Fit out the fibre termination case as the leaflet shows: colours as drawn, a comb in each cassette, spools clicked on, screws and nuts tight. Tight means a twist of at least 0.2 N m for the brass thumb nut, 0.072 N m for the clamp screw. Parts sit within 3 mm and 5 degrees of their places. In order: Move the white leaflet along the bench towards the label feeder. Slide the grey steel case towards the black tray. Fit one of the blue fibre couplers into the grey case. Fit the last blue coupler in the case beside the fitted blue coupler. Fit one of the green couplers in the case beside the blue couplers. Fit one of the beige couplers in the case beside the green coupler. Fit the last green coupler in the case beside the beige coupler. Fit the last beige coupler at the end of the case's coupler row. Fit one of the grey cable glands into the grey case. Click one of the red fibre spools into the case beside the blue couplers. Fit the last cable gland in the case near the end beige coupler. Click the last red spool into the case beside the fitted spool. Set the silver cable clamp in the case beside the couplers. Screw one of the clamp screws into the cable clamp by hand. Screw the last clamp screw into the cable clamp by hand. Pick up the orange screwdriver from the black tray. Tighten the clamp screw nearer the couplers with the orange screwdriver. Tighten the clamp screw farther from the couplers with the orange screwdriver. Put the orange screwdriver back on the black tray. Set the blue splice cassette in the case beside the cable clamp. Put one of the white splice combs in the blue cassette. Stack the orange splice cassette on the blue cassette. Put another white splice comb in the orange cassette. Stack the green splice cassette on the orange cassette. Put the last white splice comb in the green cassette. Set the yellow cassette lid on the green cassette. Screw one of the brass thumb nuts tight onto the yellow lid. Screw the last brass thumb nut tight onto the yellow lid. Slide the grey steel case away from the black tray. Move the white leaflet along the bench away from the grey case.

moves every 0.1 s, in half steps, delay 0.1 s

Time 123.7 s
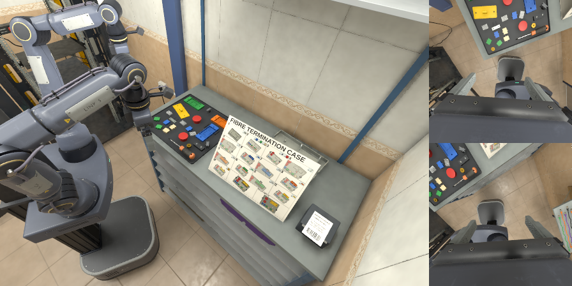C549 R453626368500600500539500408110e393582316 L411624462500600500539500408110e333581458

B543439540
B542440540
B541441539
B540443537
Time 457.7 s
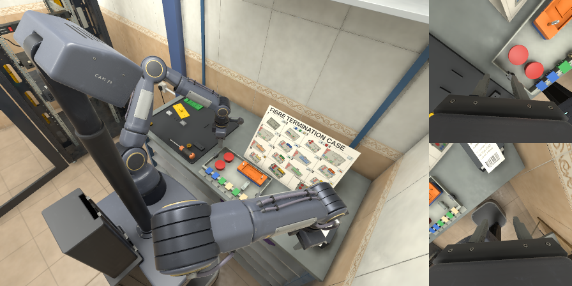C549 R561662302500600501528501404056e490580277 L511702431502600498493498400048e445604432

L420498575501462501500
L424500574500464500500
L421500574499462501500
L421500574500462503500
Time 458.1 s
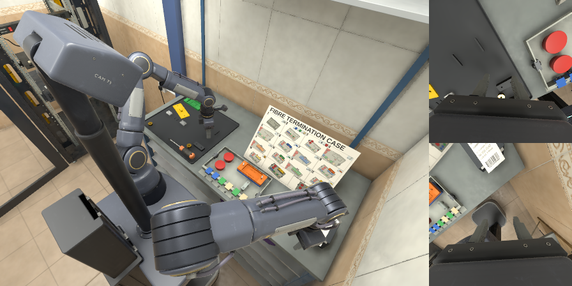C549 R561662302500600501528501404056e490580277 L494702447502600499522498402048e432600432

L424500574501464501500
L423500575501462501500
L423500573501462501500e460504505
L420500575501462501500e463506508
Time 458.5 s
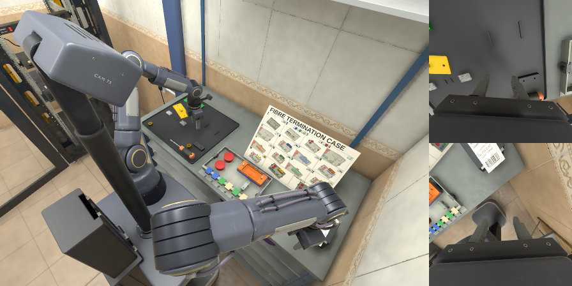C549 R561662302500600501528500404056e490580277 L477703464501600499549499413048e423599432

L424502571500464500500
L430508566500466500500
L447522549501474501500
L464534532501484501500
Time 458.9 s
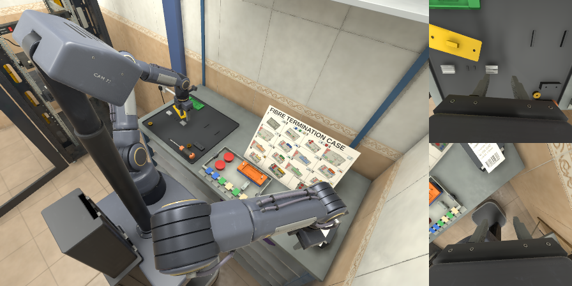C549 R561662302500600500528500404056e490580277 L461704479501600499570499428048e416601433

L483540514500492500500
L493538504
L499522499
hold
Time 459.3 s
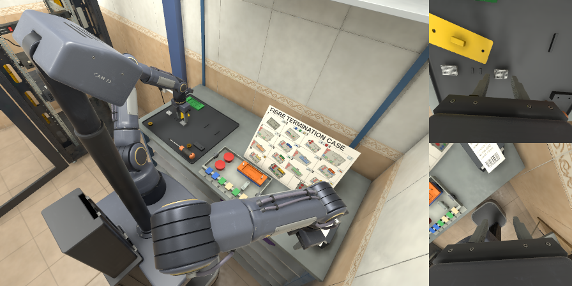C549 R561662302500600500528500404056e490580277 L458712482501600499574499432048e416605437

hold
hold
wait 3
L501498496
hold
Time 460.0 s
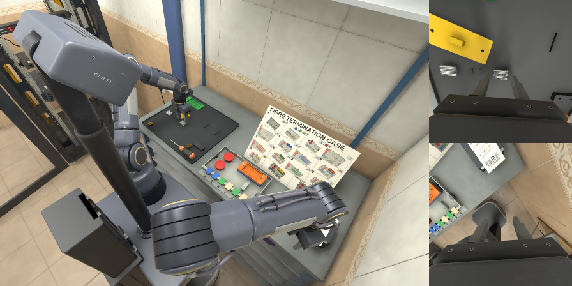C549 R561662302500600500528500404056e490580277 L458713482501600499574499432048e416605438

hold
hold
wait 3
L500512500501500501500
L499526501
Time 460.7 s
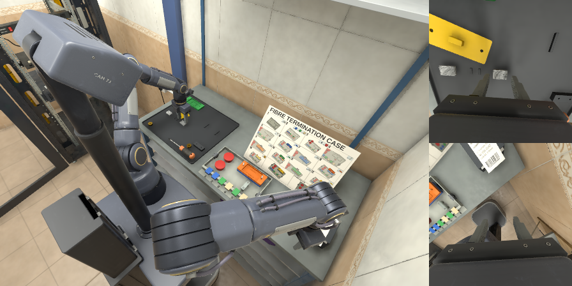C549 R561662302500600500528500404056e490580277 L458713482501600499574499432048e416605438

L499530499501500501500
L497522497501500501483
L499510499
hold
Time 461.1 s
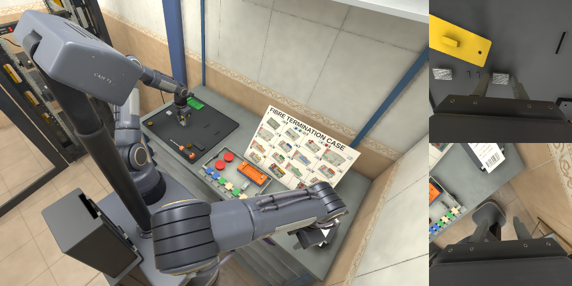C549 R561662302500600500528500404056e490580277 L458718482500600500574500432048e418608440

hold
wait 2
L500498497500500500495
hold
hold
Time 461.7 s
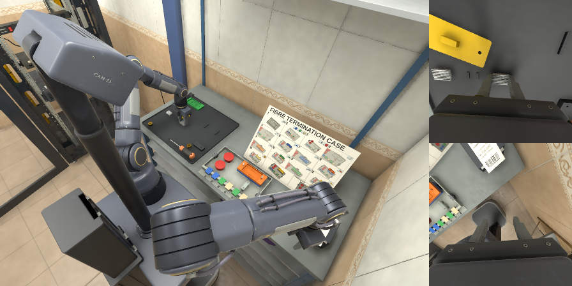C549 R561662302500600500528500404056e490580277 L458719482499600500574501432035e418608440

hold
L499474499
L500446497
L510424487
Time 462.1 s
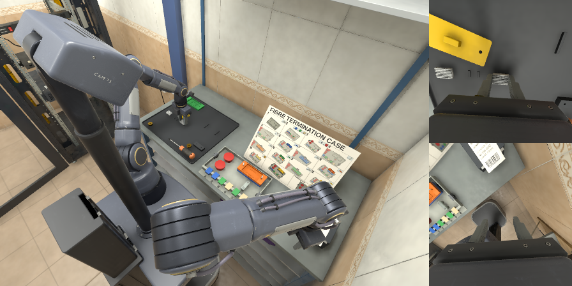C549 R561662302500600500528500404056e490580277 L458715482499600500574501432035e418607439

L523418475
L547440454
L569470433
L575492425e526490489
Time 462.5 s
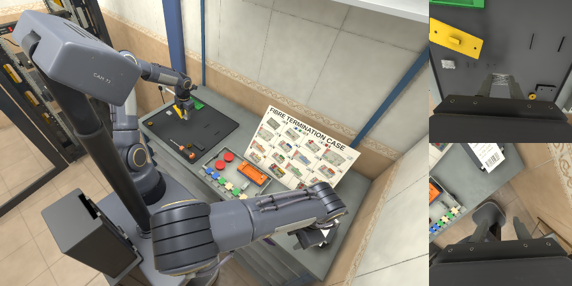C549 R561662302500600500528500404056e490580277 L466701475499600501573501432035e418599432

L577496422
L576498420
L577500422
L577500422
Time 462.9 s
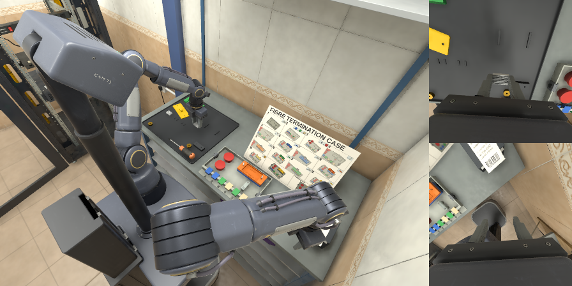C549 R561662302500600500528500404056e490580277 L483701458499600500574501432035e425597430

L576498423
L575500422
L576500423
L577498422e558510491
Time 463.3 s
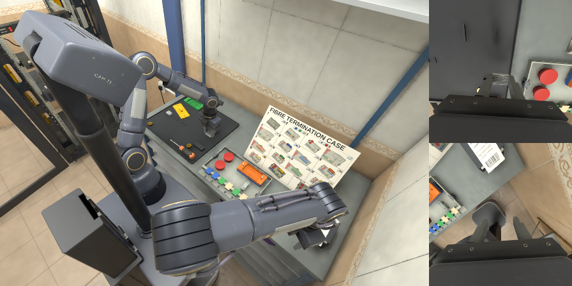C549 R561662302500600500528500404056e490580277 L500701441499600500574501432035e437597428

L577498422
L577500422
L575500425
L576500423
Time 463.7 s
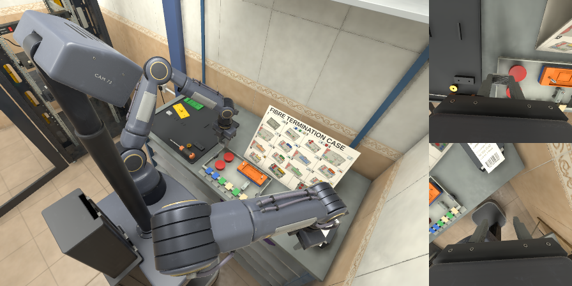C549 R561662302500600500528500404056e490580277 L518701424499600500574501432035e451599424

L576498423
L576498423
L576500423501500499500e567528466
L576502423
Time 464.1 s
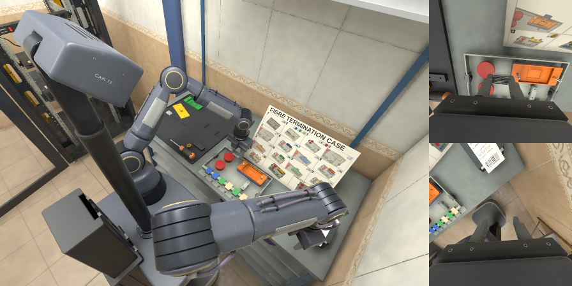C549 R561662302500600500528500404056e490580277 L535701408499600500574501432035e466603417

L572504427
L559514440
L540526458
L520534478
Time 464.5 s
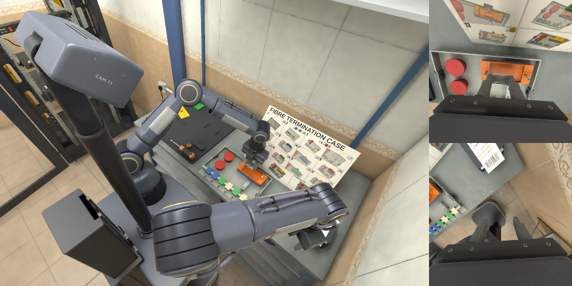C549 R561662302500600501528500404056e490580277 L549704394499600501574501432035e479610409

L506536492
L499522499
L497506500
hold
